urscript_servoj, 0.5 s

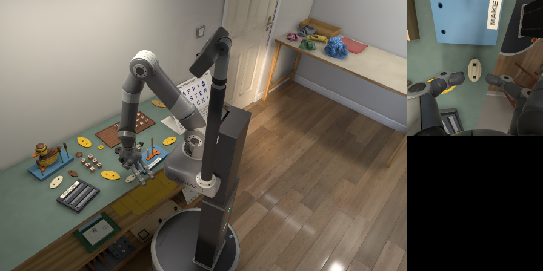R joints -10 35 5 136 -17 12 -144, 394 94 876, -3 1 -100, -98 19 3, 39, tips 0 -32 158, 30 124 157, 0 30 160, -30 123 159. Torso joints 855. Base. Camera -349 1008 2202, 26 -70 -67, -90 -42 8
servoj([-0.1730, 0.6114, 0.0951, 2.3787, -0.2924, 0.2102, -2.5157])
rq_move(190)
set_thumb([0.000, -0.032, 0.158])
set_index([0.030, 0.124, 0.157])
set_middle([0.000, 0.030, 0.160])
set_ring([-0.030, 0.123, 0.159])
set_torso([0.855])
set_base([0.000, 0.000, 0.0000])

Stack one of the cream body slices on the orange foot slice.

servoj([-0.1886, 0.6813, 0.0821, 2.3552, -0.2962, 0.1636, -2.4941])
rq_move(195)
set_thumb([0.000, -0.030, 0.157])
set_index([0.030, 0.123, 0.158])
set_middle([0.000, 0.027, 0.159])
set_ring([-0.030, 0.124, 0.158])
set_base([0.000, 0.000, 0.0005])
